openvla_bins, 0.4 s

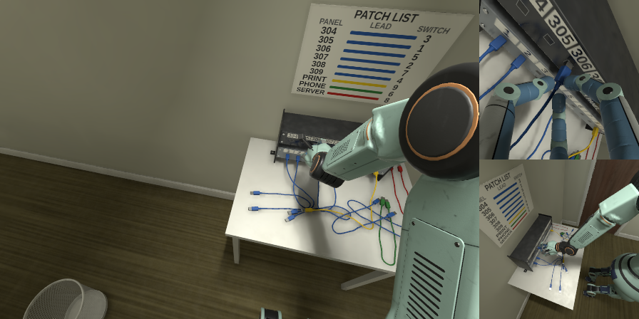R 283 -29 768, 22 -22 95, 95 -18 -26, 15, tips 0 -15 147, 14 8 147, -15 8 147. Base. Camera 758, 0 -62 -79

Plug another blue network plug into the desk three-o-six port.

129 126 130 128 128 128 0 128 136 125 118 123 123 137 123 123 128 128 128
